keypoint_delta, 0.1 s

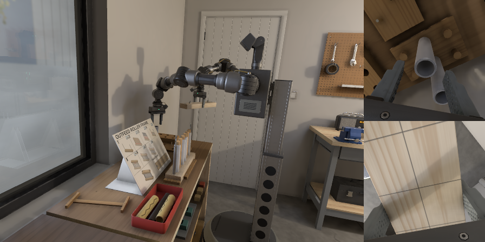R 162 255 1828, 0 100 0, -68 0 74, 85. L -160 354 1494, -1 100 -1, -82 -1 -57, 56. Camera 545, 1 21 98, 100 -6 0

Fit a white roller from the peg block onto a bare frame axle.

R500498499494500508507500493 L500512499
